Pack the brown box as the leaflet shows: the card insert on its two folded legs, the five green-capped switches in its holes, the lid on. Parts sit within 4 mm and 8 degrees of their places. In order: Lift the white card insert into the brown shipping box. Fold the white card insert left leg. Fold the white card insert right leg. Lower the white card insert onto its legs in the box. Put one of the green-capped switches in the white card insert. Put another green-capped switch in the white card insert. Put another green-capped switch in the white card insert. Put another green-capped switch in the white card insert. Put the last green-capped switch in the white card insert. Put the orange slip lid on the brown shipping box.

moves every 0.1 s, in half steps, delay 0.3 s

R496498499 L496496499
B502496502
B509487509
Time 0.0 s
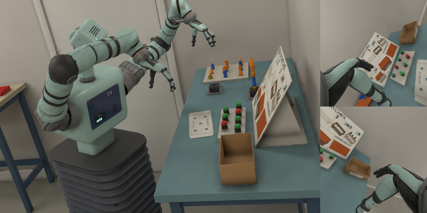C523 R476623583500600500581500441081t513490603i518589604m503590605e407578539 L524620682500600500419500559081t513510603i518411604m503410605e476626742

B517475517
R498500486 B524464524
L497494482 B528457529
B531454531
B531455530
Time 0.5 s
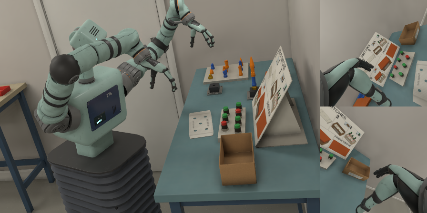C523 R477623578500600499583500444081t513490603i518589604m503590605e409578532 L521621680500600499417500556081t513510603i518411604m503410605e473625737

B527460527
B521468522
B514478515
hold
R495494509
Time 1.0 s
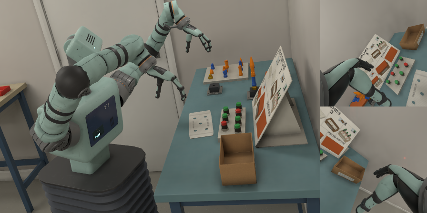C523 R483624557499600500589501454081t513490603i518589604m503590605e421578507 L516620662500600501411500546081t513510603i518411604m503410605e461626717

hold
hold
hold
hold
hold
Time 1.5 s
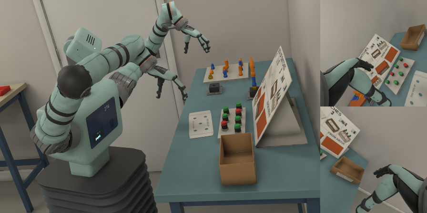C523 R484623556500600500589500455081t513490603i518589604m503590605e424578501 L515620663500600500411500545081t513510603i518411604m503410605e458626712

hold
hold
hold
hold
R498500498502500500500
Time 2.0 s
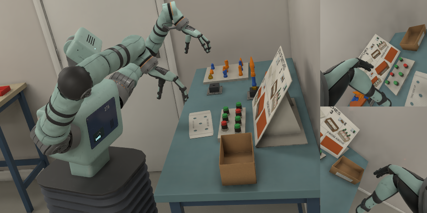C523 R484623555499600500589501455081t513490603i518589604m503590605e424578501 L515620661500600500411500545081t513510603i518411604m503410605e458626712

R497502505508502501500
R496504513516504501500e502502500
R496508523525506502500e500500498
R495510533535510504500e503506495
R493510544544514507500e505510493
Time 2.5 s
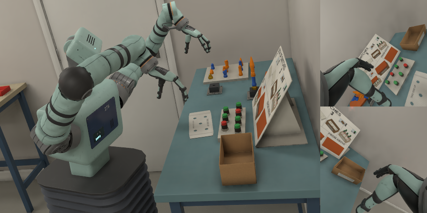C523 R484624557499600504589503454081t513490603i518589604m503590605e424579501 L515620661500600500411500545081t513510603i518411604m503410605e458626712

R494506552555518511500e505510493
R494500560565524515500e505510491
R493492566574532520500e504512487
R492480570582538527500e506514489
R496466570591546533500e506518485
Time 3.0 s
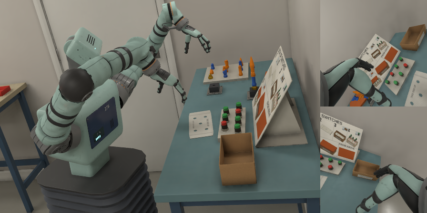C523 R483627570495590544581529449081t513490603i518589604m503590605e424580500 L515620662500600500411500545081t513510603i518411604m503410605e458626712

R503452566599554544500e506518485
R512440557603560556500e506516487
R520432545605564568500e506516489
R524434534605566580500e507514493
R528444524603568592500e508510499
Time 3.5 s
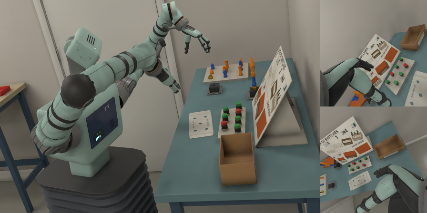C523 R484617591509528596541587471081t513490603i518589604m503590605e425583497 L515620662500600500411500545081t513510603i518411604m503410605e458626712

R529460515600566603500e509504505
R528482509598564609500
R527500504596564614500
R526512496592566614500
R525518482589568607500
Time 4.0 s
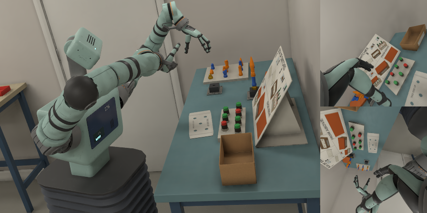C523 R495601598572478566469575559081t513490603i518589604m503590605e427585497 L515620662500600500411500545081t513510603i518411604m503410605e458626712

R527514467582570592500
R527506453576572578500
R522498439570574565500
R513496431560574557500
R503498431553572552500e483480509
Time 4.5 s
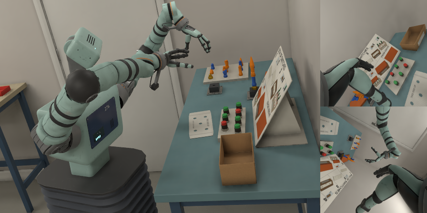C523 R504607592592537510500474597081t513490603i518589604m503590605e428582502 L515620662500600500411500545081t513510603i518411604m503410605e458626712

R491504433549570549500e488488504
R481512436544566547500e488488504
R470518444538564544500e491488506
R461524450534562543500e493490505
R456528457529558540500e493492505
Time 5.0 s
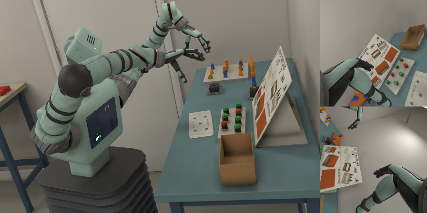C523 R505610573558581489575453547081t513490603i518589604m503590605e424577503 L515620662500600500411500545081t513510603i518411604m503410605e458626712

R455528461524556534500e497496505
R458524467519550531500e499496504
R461518472515544528500e499496506
R463514476510538523500e501498504
R468512481507530517500e501498504
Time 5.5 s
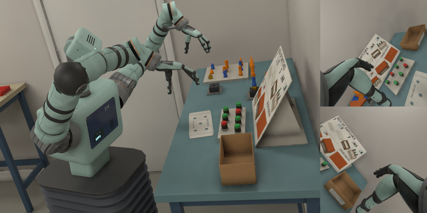C523 R493619560519598494597481486081t513490603i518589604m503590605e421575503 L515620662500600500411500545081t513510603i518411604m503410605e458626712

R476506488504522512500e501498504
R483502493503514508500e503500504
R491498495
hold
R498498498
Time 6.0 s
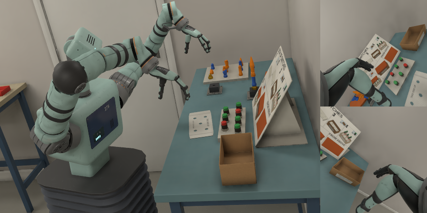C523 R485624555501600500590499457081t513490603i518589604m503590605e421575503 L515620662500600500411500545081t513510603i518411604m503410605e458626712

hold
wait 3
R494494499
R493494497
hold
hold
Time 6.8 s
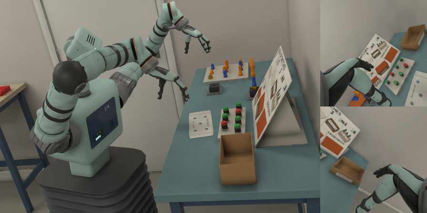C523 R485624555500600500590500456081t513490603i518589604m503590605e421575503 L515620662500600500411500545081t513510603i518411604m503410605e458626712

hold
L497498496
L499500492502504500500
L499504484502508502500
L500510474503512504500
L500514465505516503500e519498491
L501520459507522503500e524500488
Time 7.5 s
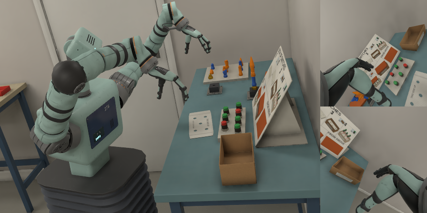C523 R484623555500600500590500456081t513490603i518589604m503590605e420575503 L515621661500600501411500546081t513510603i518411604m503410605e459625712

L502524451507526505500e526494485
L499526445507528505500e526488484
L497530444509530505500e527486481
L493534444511532504500e525484482
L491534445511534506500e525480480
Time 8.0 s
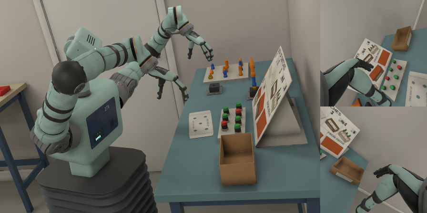C523 R484623555500600500590500456081t513490603i518589604m503590605e420575503 L516626651496600506421493561081t513510603i518411604m503410605e464624709

L491536449511534506500e521476480
L491538457511532504500e513474484
L490538467509530505500e508470485
L490538475509528505500e502468488
L489536486509524503500e498468488
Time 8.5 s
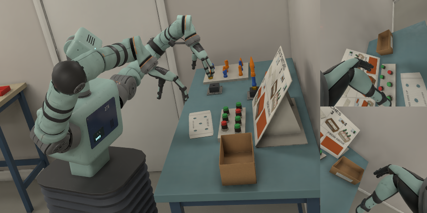C523 R484623555500600500590500456081t513490603i518589604m503590605e420575503 L516636637494598519444481580081t513510603i518411604m503410605e470618704

L491534497507520503500e488468492
L493532509505516503500e483470497
L495530517502514502500e478474502
L494528525498510502500e472478505
L493526532496506503500e469484509
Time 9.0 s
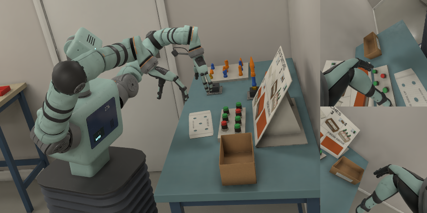C523 R484623555500600500590500456081t513490603i518589604m503590605e420574503 L514647631496596529466471589081t513510603i518411604m503410605e470609700

L493524534494504501500e466490514
L492524536490500500500e466496514
L492524534488498498500e464502516
L491524532488498498500e466506516
L489524528488498498500e468512516
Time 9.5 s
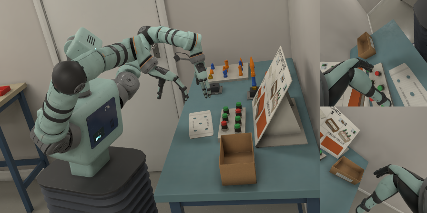C523 R484623555500600500590500456081t513490603i518589604m503590605e420575503 L513656639497596527474473593081t513510603i518411604m503410605e461602702

L488522522486496498500e470516517
L489520518486496498500e474516515
L488518514486496498500e478516512
L488518510488498498500e480518512
L489514506489498498500e485516509
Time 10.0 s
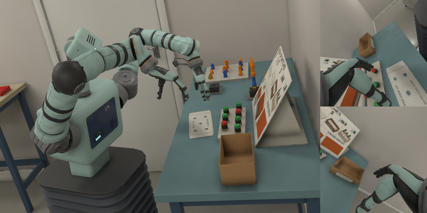C523 R484623555500600500590500456081t513490603i518589604m503590605e420575503 L511663646499599514472486595081t513510603i518411604m503410605e451604707

L493510505490498500500e489514508
L494506503492498499500e493510505
L494504501
hold
hold
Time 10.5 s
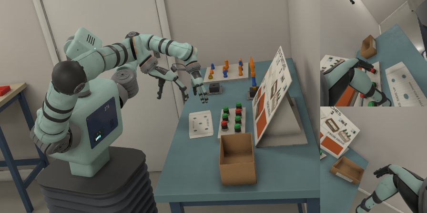C523 R484623555500600500590500456081t513490603i518589604m503590605e420574503 L509668649500600502469498595081t513510603i518411604m503410605e445609710

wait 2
L496496499
L495494497
L495494497
L496494499
hold
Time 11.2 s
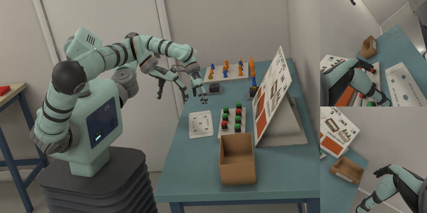C523 R484623555500600500590500456081t513490603i518589604m503590605e420574503 L509669649500600500469500595081t513510603i518411604m503410605e444609710

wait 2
Li499500500m500504500
Li498500500m500524497
Li496500500m501545480
Li496500500m501544466
Lm501526463
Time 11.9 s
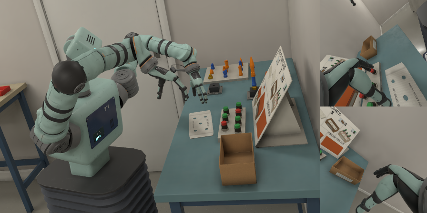C523 R484623555500600500590500456081t513490603i518589604m503590605e420574503 L509669649500600500469500595081t513510603i518411604m503411605e444609710

Lm500508478
Lm501502490
Lm500501496
hold
Rt512507502i500505498m500502500
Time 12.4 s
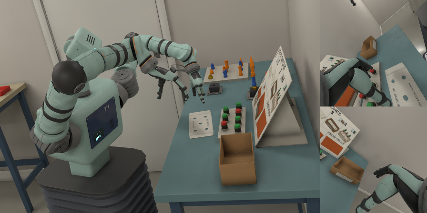C523 R484623555500600500590500456081t513490603i518589604m503590605e420574503 L509669649500600500469500595061t513511603i513412604m505462566e444609710

Rt538530498i502513494m500511498
Rt550556484i503525484m500521495
Rt535573467i504524482m500529487
Rt501570461i503519482m500523486
Rt482546473i502509491m500512491
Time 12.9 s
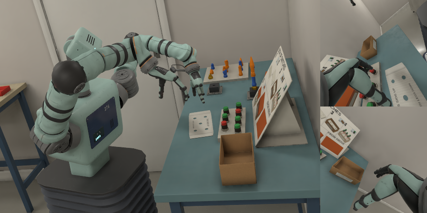C523 R484623555500600500590500456081t528498605i518594602m503593605e420574503 L509669649500600500469500595060t513511603i513412604m505463562e444609710

Rt483521489m500506494
Rt490506499i501499500m500497502
Rt495495508i501493507m500462516
Rt490489513i502485513m501421501
Rt484484513i502480514m501420466
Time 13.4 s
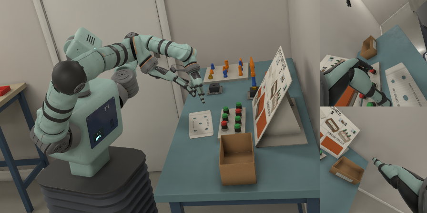C523 R484623555500600500590500456025t552584564i522620583m503624590e420574503 L509669649500600500469500595060t513511603i513412604m505463562e444609710

Rt481486509m501451449
Rt488492503i500491505
Rt494496501i500494503
Rt499498500i500495503m500500495
Rt500498500 L498502498t500498501i500502501
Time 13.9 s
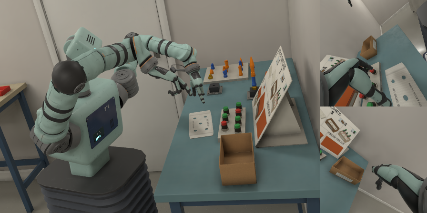C523 R484623555500600500590500456000t534570579i525599598m504535569e420574503 L509669649500600500469500595060t513511603i513412604m505463562e444609710

L498538498t500493501i500507499
Rt499499500 L496580501t500490498i500512494
L498600500t500488494i500512489
L498598500i499504494
L496562501i500503494
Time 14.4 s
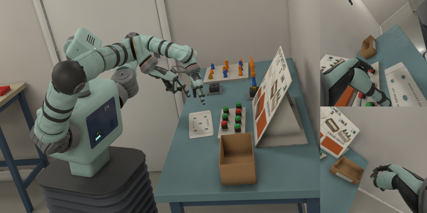C523 R484623555500600500590500456000t528566579i525593602m505533554e420574503 L509673649500600500469500595057t513509604i513416605m505463562e445609710

L496520499t497502492
R494496499 Li500502497
Lt499504492
Lt499500496i500501499
L498510498t499497500i500504499m500500499
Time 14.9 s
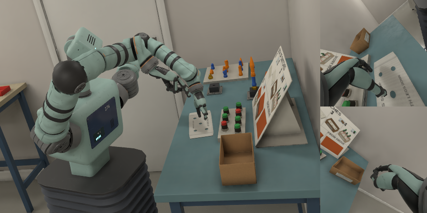C523 R485623555500600500590500456000t527565580i525593602m505533553e420574503 L509693649500600500469500595033t514492604i513429594m505463562e454611709

L498526498t500499497i500499500m501500500
L498532498
L495532497t500500497
L495524497
L496516499
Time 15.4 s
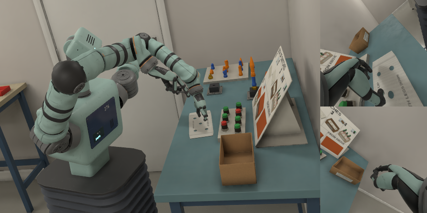C523 R484623555500600500590500456000t527565580i525593602m505533553e420574503 L508696649500600500469500595033t513492595i513431593m505463562e456611708

L496512499
L498510498
L498510500
L498510500
L498506498
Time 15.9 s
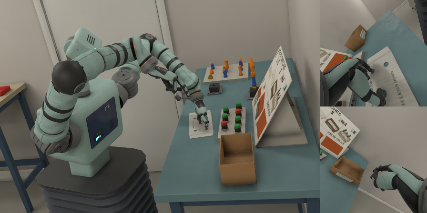C523 R484623555500600500590500456000t527565580i525593602m505533553e420574503 L508703648500600500469500595034t513492592i513429593m506463562e460613707

hold
Lt501501501i500500501
hold
Lt500499500i500503500
Lt501492499i501509499
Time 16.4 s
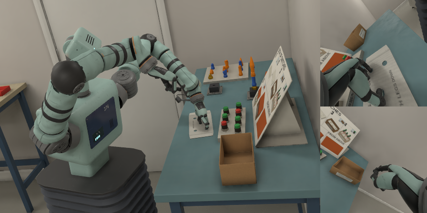C523 R484623555500600500590500456000t527565580i525593602m505533553e420574503 L508705648500600500469500595034t513492592i513429592m506463562e462613707

Lt501488499i501513500
Lt501490500i501508500
Lt500498500i500503499
Lt500494499i501506498m500500497
Lt500492499i501509497
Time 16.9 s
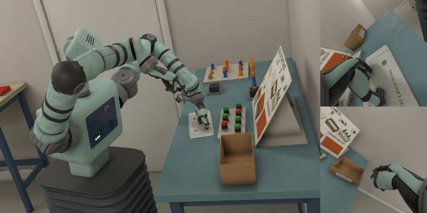C523 R484623555500600500590500456000t527565580i525593602m505533553e420575503 L508705648500600500469500595031t513491591i513432592m506463562e462613707

L498504500
Li501509498m500500497
hold
hold
R500510498498490498500 L498494498m500500497
R501522496495480497500 L498480500
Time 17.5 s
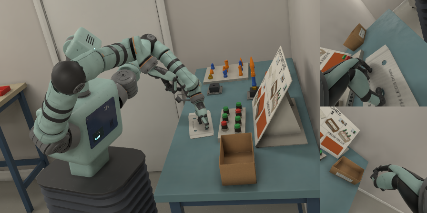C523 R484623555500600500590500456000t527565580i525593602m505533553e420574503 L508705648500600501469500595030t513490591i513431591m506463558e462613707

R501526494493476495500 L498448498
R499526494495476495500 L495418497m500500498
R497526492495476495500 L493402497
R499528492495474493500 L497400494
R501528496495474495500 L503416481498494500500
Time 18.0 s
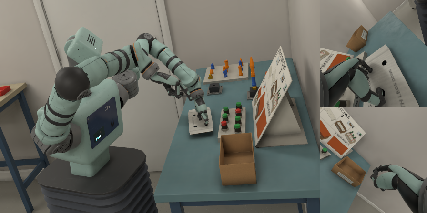C523 R486628554503600496595496470000t527565580i525593602m505533553e422578499 L509698648500600500469500595030t513490592i513432591m506463555e458612708

R503528493495476495500 L512436465498484502500
R503528493495476495500 L519462446500474502500
R501528494495476495500 L524484427500468500500
R501526494495476495500 L525492419500464498500
R499526494495476495500 L523494419500464498500
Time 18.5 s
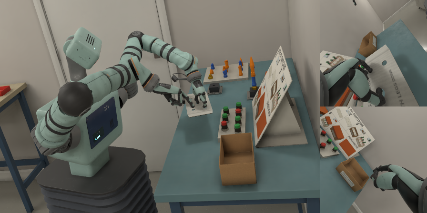C523 R486637552509599493599490494000t527565580i525593602m505533553e424586491 L510676643500600500461499592030t513490592i513432591m506463553e450608709

R499526494495474495500 L521496419498464498500
R499528494495476495500 L523498421498462498500
R501528494495476495500 L525496421500462498500
R501526494495476495500 L525496421500462498500
R501530492495476495500 L523496419500462498500e588530432
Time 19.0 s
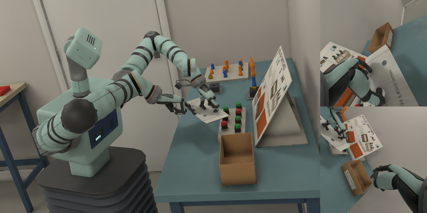C523 R488645551516598491597486518000t527565580i525593602m505533553e425596484 L517676622499600500432499574030t513490592i513432591m506463553e468610703

R501534492495474495500 L521496419499464496500
R501538492495474493500 L521496421501464496500
R502540489495476493500 L520496424502462498500
R503538491495476495500 L520496424500462498500
R501534494493476495500 L518496424500464498500
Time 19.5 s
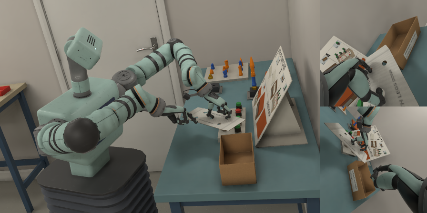C523 R489654549523597490589482541000t527565580i525593602m505533553e424607478 L525675600499600500411500545030t513490592i513432591m506463553e491619687

R499528494493476495500 L518496424502464498500
R499524496495474495500 L518498424502464498500
R499520496495474495500 L516498424500462498500
R499514496495476495500 L516496426500462498500
R498512498495476495500 L516496426502464500500
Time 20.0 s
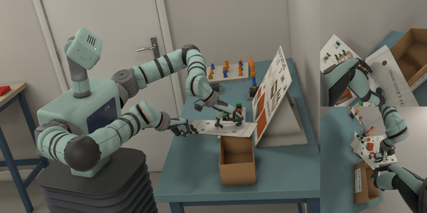C523 R490664547531595491576481562000t527565580i525593602m505533553e423617473 L531675579499600500401499511030t513490592i513432591m506463553e506622660

R496512501495478495500 L513498431502466500500
R498506500497486496500 L505496459500480498500
L500496488
hold
hold
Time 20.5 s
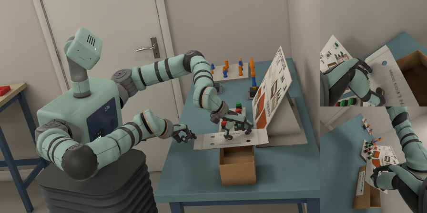C523 R491669547537593494560481578000t527565580i525593602m505533553e420622471 L536675559499600500402499478030t513490592i513432591m506463553e508621630

hold
hold
R498498500 L500498500
R498498502 L500498502
hold
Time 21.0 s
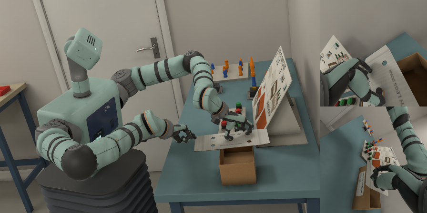C523 R491669547537593494559481579000t527565580i525593602m505533553e420622471 L536675559500600500403500477030t513490592i513432591m506463553e508620628

hold
hold
hold
R501520504500502500500 L500510498496502501500
R503542506500504500500 L499524496494504503500
R503546504 L500530498496504503500
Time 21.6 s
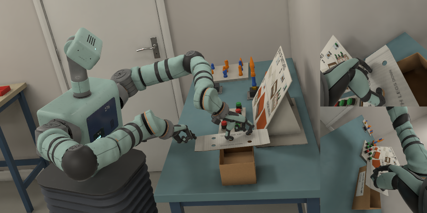C523 R491669547537593494559481579000t527565580i525593602m505533553e420622471 L536676559500600500403500477030t513490592i513432591m506463553e508621628

R500540502 L500526500
R496532503 L498518500
R496524501 L496510503
R498522500 L496502503
R500520502
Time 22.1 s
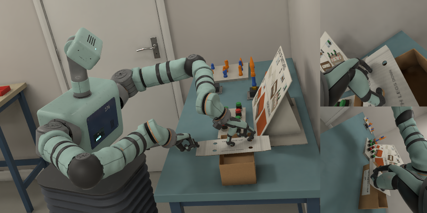C523 R492678547537593494560481577000t527565580i525593602m505533553e422630471 L537682558498600497402498480030t513490592i513432591m506463553e509625629

R504520501 Lt501492498i501508499m500499499
R508518499i500499500
R512514498
R514512498i499499500
R516508497
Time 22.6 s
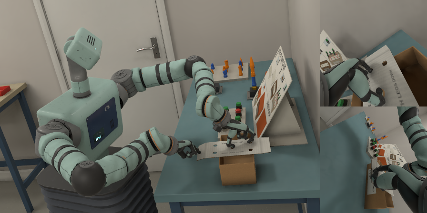C523 R492685547537593494560481578000t527565580i525593602m505533553e423636471 L536683558499600497402498480031t512490592i513432591m506463553e509626629

R516502497i499498500
R516498499
R514496500
R508494499i498499500
R500494500
